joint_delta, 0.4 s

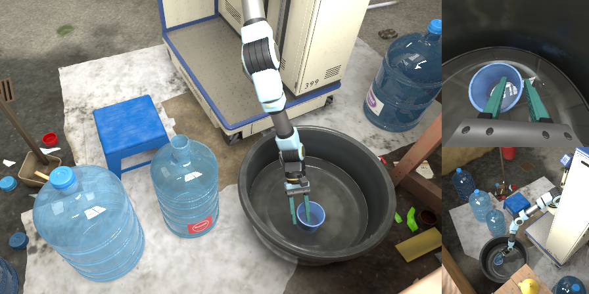R joints 22 113 27 53 8 -34 150, 836 -237 106, 71 -20 -68, -35 -93 -8, 38. Torso joints 355. Camera 1199 -730 1241, -55 27 -79, 45 89 -1

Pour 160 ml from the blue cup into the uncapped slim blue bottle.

R491504492483505510508500
